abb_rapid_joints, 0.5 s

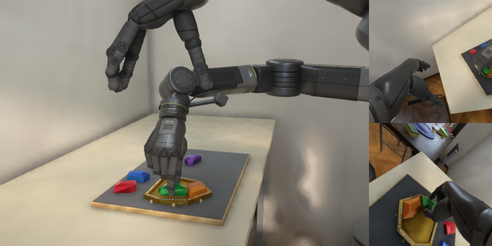R joints 105 35 -94 71 123 -66 -56, 606 -128 43, 0 0 -100, 8 100 0, 15, tips 15 26 124, 15 68 125, 6 45 63, -10 43 56, -22 42 51. L joints 122 23 -74 85 73 -98 59, 585 69 277, 0 0 -100, -100 0 0, 96, tips 15 12 123, 21 -106 124, 4 -106 125, -13 -107 122, -28 -104 102. Torso joints 147. Camera 493 525 321, 13 -97 -22, -99 -13 -1
T_ROB_R: MoveAbsJ [105.4,34.8,-93.7,70.8,122.9,-65.8,-56.4], vmax, fine, tool0;
T_ROB_R: g_MoveTo 15.3;
T_ROB_R: Set_thumb [15.0,26.2,124.1];
T_ROB_R: Set_index [15.3,68.2,125.0];
T_ROB_R: Set_middle [6.4,44.7,62.5];
T_ROB_R: Set_ring [-10.1,43.2,55.7];
T_ROB_R: Set_little [-22.0,41.9,50.5];
T_ROB_L: MoveAbsJ [122.4,22.7,-73.8,85.2,73.3,-97.8,59.1], vmax, fine, tool0;
T_ROB_L: g_MoveTo 96.0;
T_ROB_L: Set_thumb [15.1,12.0,123.1];
T_ROB_L: Set_index [21.1,-105.7,124.2];
T_ROB_L: Set_middle [4.0,-106.2,125.3];
T_ROB_L: Set_ring [-12.5,-106.9,121.5];
T_ROB_L: Set_little [-28.1,-104.4,102.2];
Set_torso [147.5];

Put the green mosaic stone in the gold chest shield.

T_ROB_R: MoveAbsJ [104.8,34.8,-93.6,71.0,122.5,-65.3,-56.6], vmax, fine, tool0;
T_ROB_R: g_MoveTo 0.4;
T_ROB_R: Set_thumb [16.2,43.5,119.5];
T_ROB_R: Set_index [17.6,51.3,120.1];
T_ROB_R: Set_middle [6.5,44.7,62.4];
T_ROB_R: Set_ring [-10.3,43.5,55.5];
T_ROB_R: Set_little [-21.6,41.9,50.5];
